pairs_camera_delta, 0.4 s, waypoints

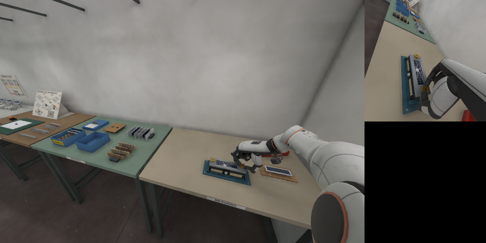R 324 244 655, -2 88 48, -61 -40 69, 8, tips 24 45 154, 25 86 157, 9 64 89, -14 60 80, -31 60 72. Base. Camera 576, 0 -89 -45

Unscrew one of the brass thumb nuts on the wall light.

position x=+0 y=+2 z=+1 rotation rx=-0.6 ry=-39.9 rz=-19.2 grip=-8 thumb thumb_x=+0 thumb_y=+5 thumb_z=-2 index index_x=+1 index_y=-6 index_z=-3 middle middle_x=+0 middle_y=+0 middle_z=+0 ring ring_x=-1 ring_y=+0 ring_z=+0 little little_x=+1 little_y=-1 little_z=+0 | base forward=+0 left=+0 turn_left=+0.0
